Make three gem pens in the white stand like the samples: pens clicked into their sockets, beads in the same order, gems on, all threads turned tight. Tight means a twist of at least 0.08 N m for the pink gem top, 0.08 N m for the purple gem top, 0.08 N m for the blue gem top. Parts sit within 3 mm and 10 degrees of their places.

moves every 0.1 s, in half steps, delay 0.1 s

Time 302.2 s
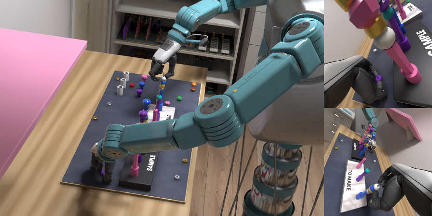C529 R518698653497600497427496432015t517526606i517567607m506544573e576648732 L480732562498600503546504412006t518470606i518441608m506457573e546650513

Rm500500501 Lm500500497
hold
Lm500500497
hold
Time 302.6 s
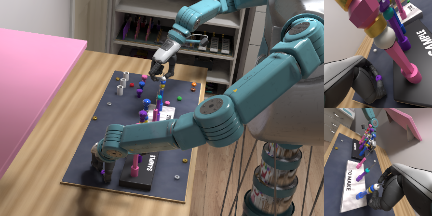C529 R518698653497600497427496432014t517526607i517567607m506543574e576648732 L480732562498600503546504412005t518469606i518441608m506456569e546650513

R500496500 L502502504m500500497
R500476500 L502496504
R498454505500504500500 L499486503
R490452534500514500500 L498462501m500499498
R485468569502524499500 L501440502e499458472
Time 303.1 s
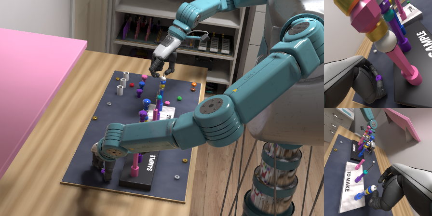C529 R518693653497600497426496433014t517526607i517567607m506543574e576646732 L480731563498600503546504411005t518469607i518441608m506456566e546650512

R480486593501530497500 L503416507500498500500e499444466
R477498602501532497500 L505402517e502440467
R477504607501532497500 L511408543500496500500
R477506607501532497500 L518426570
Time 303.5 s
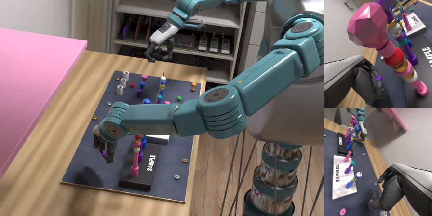C529 R514689671498600499414498449014t517526607i517567607m506543574e583641739 L480715564498600503547504412006t518469607i518441608m506455564e546639506

R475506608502532499500 L523448592
R476506605502530499500 L525462602501498497500
R481504586502524499500 L526468604502496499500
R487502562502518499500 L526470604e464488543
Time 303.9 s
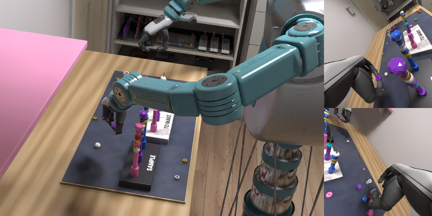C529 R509690693499600499405499470014t517526607i517567607m506543574e592637744 L485702582498600503549504413006t518469607i518441608m506455564e542633508

R491502532502510499500 L526470606502498499500
R496500512500504500500 L528472605
L536472602500496500500
L542470597500496500500
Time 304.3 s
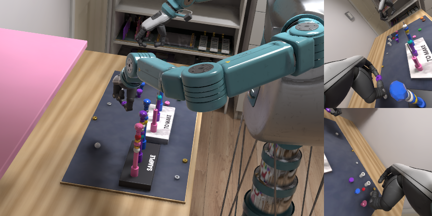C529 R508690702500600500402500478014t517526607i517567607m506543574e593636745 L491696604498600504550504413006t518469607i518441608m506455564e535632518

L555470592500496500500
L565470584e478498552
L576474575502498499500
L579478567502498499500
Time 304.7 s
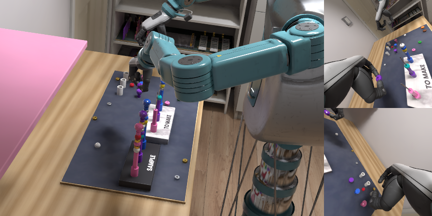C529 R508690702500600500402500478014t517526607i517567607m506543574e594636745 L502690623498600503552504415006t518469607i518441608m506455564e529632530

L566494551
L546506533500498500500
L524508516
L509504505
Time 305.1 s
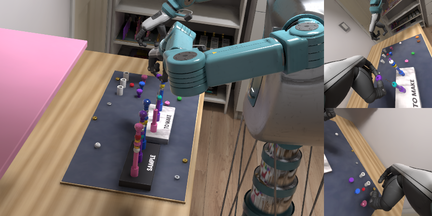C529 R508690702500600500402500478014t517526607i517567607m506543574e594636745 L515688634498600503553504416006t518469607i518441608m506455564e527635538

hold
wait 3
L499502498
hold
hold
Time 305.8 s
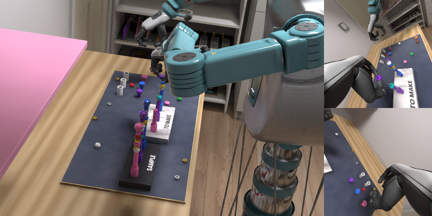C529 R508690702500600500402500478014t517526607i517567607m506543574e594636745 L516688635498600504554504416006t518469607i518441608m506455564e527636539

hold
L498508501
L498518501
L500524500
L500530500
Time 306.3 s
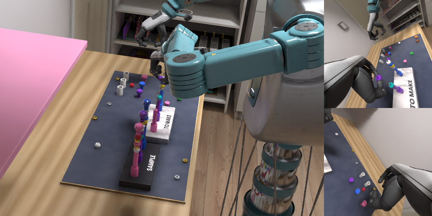C529 R508690702500600500402500478014t517526607i517567607m506543574e594636745 L516690635498600503554504416006t518469607i518441608m506455564e528637539

L500542500
L500550500e507522506
L502546499
L500532500
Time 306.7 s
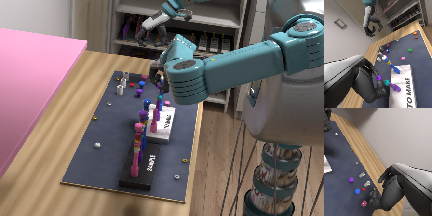C529 R508690702500600500402500478014t517526607i517567607m506543574e594635745 L516699635498600503554504416006t518469607i518441608m506455564e529641539

L500518500
L500506500
hold
hold
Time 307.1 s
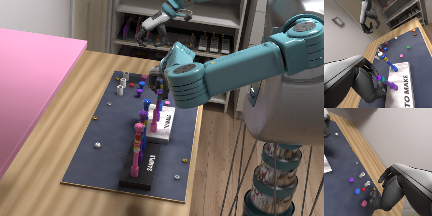C529 R508690702500600500402500478014t517526607i517567607m506543574e594635745 L516703635498600503554504416006t518469607i518441608m506455564e530643540

hold
Lt500499499i500502499
Lt501500500i500501500
Lt500501500i500499500
R497504497 Lt500502500i500499500
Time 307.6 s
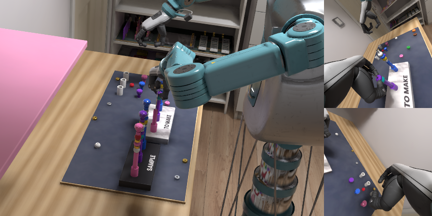C529 R508690702500600500402500478014t517526607i517567607m506543574e594635745 L516703634498600504554504416006t518469607i518440608m506455564e530643540

R483516481 Lt499503500i500498500
R469530461500502500500 L498496501t500503500i500497500
R454546441e442538465 L498476501t499505500i499493499m500501504
R443556430501502502500 L499452498t499503500i499495499m500500506
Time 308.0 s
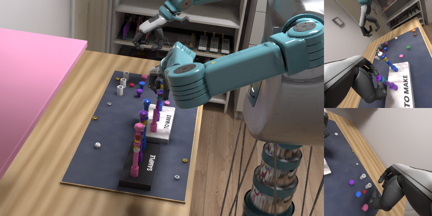C529 R504694698500600500402500479014t517526607i517567607m506543574e589639742 L516703635498600503554504416010t518472607i518438609m506455564e530643540

R438558424500502504500 L503434490500504500500t499501500m500501507
R438558424 L506430478500508500500t500499500m500500506
R438558424499502503500 L512452445500516500500
R438560422501504502500 L521482414499524498500e524466410
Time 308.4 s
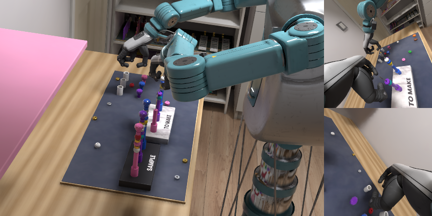C529 R492706682499600499402498480014t517526607i517567607m506544574e575649731 L517691633498600504551504414015t517474607i517433608m506457572e528636536

R440564423502504504500 L523502398499526498500m500500501e536468399
R442564429500502504500 L525512397500526500500
R461560451 L525528403500528500500
R478552472 L523542408499528498500
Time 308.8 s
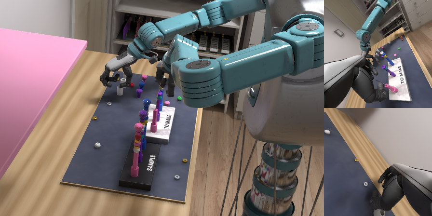C529 R479719667497600499402497482014t517526607i517567607m506544574e563657713 L521689613498600504535504407014t517474607i517433608m506456574e535630516

R492532490501502502500 L520554412499526498500
R497512497 L519560414498526501500
L520562416498526501500
L520560416500526500500
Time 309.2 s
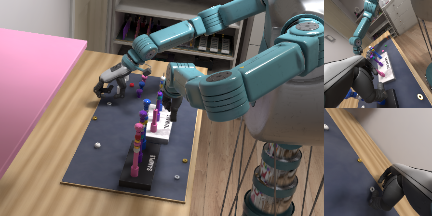C529 R476726663497600500402497483014t517526607i517567607m506544574e561660706 L526700594499600504517504401014t517474607i517433608m506456574e546629502

L519560414500526500500
L521562414498528501500
L520562416498528501500
L518562423500526500500
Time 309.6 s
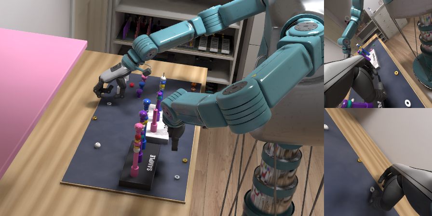C529 R476726663496600499402496483014t517526607i517567607m506544574e561661706 L530713576500600504498504400014t517474607i517433608m506456574e555631495

L511558448500520500500
L507550475498514501500e495518509
L501528493e490508508
Le495502504
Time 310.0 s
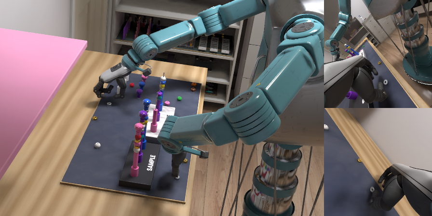C529 R476726663496600500402496483014t517526607i517567607m506544574e561660706 L532725565501600504484504401014t517474607i517433608m506456574e559635493

L500500500500500500500
hold
hold
R500516500
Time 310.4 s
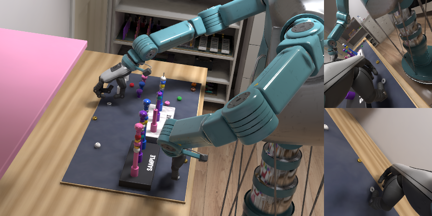C529 R476726663496600499402496483014t517526607i517567607m506544574e561660706 L532726564501600504483504402014t517474607i517433608m506456574e558635494

R502530499
R503534501
R500528500
R500516500
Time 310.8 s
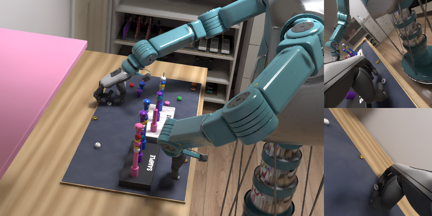C529 R476731663497600499402497483014t517526607i517567607m506544574e561662704 L532726564501600504483504402014t517474607i517433608m506456574e558635494

R500506500
hold
hold
Rt501505500i501495500
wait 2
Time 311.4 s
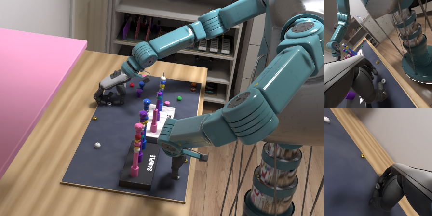C529 R476732663497600500402496483012t517527606i518565607m506544574e561663703 L532726564501600504483504402014t517474607i517433608m506456574e558635494

R500504500i500495500
hold
Rt500503500i500495500
Rt500503500i500495500
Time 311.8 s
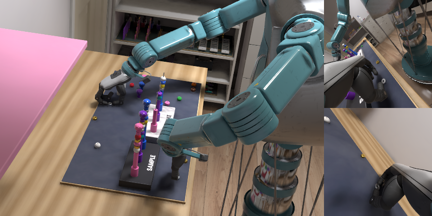C529 R476732663496600500402496483007t517530606i518560608m506544574e561663703 L532726564501600504483504402014t517474607i517433608m506456574e558635494

Rt500504500
Rt501500500i500499500
Rt501502499i501498498m500500498
Rm500500497
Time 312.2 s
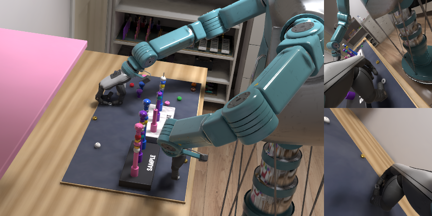C529 R476732663496600499402496483004t517531606i518558608m506544574e561663703 L532726564501600504483504402014t517474607i517433608m506456574e558635494

Rt501504499i501496499m500500497
Ri500496499m500500497
Rm500500497
hold
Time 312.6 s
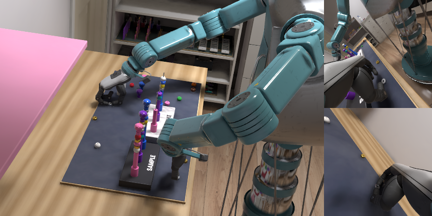C529 R476732663496600499402496483003t518533606i519558608m506544571e561663703 L532726564501600504483504402014t517474607i517433608m506456574e558635494

Rt500502499m500500497
hold
R500502500m500500497
R500500500
hold
R498498501m500501498
hold
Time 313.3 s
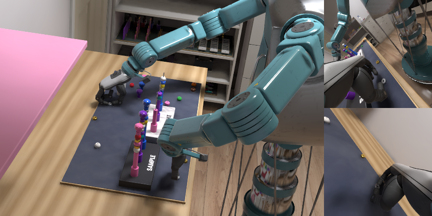C529 R476732663496600499402496483003t518533606i518558608m506544566e561663703 L532726564501600504483504402014t517474607i517433608m506456574e558635494

R500498500
R500496500
R500494500
R500492500
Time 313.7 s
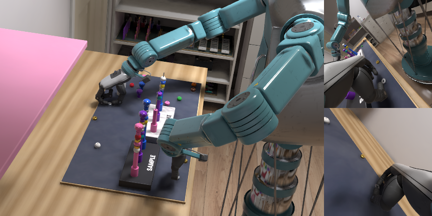C529 R476732663497600500402496483003t518533606i518558608m506545564e561663703 L532726564501600504483504402014t517474607i517433608m506456574e558635494

R500494500
hold
hold
hold
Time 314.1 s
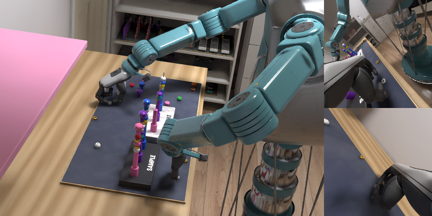C529 R476731663496600499402496483003t518533606i518558608m506545564e561662704 L532726564501600504483504402014t517474607i517433608m506456574e558635494

R502476499500494500500e497484519
R508452499500488500500
R530434494500482500500
R553428487500478500500
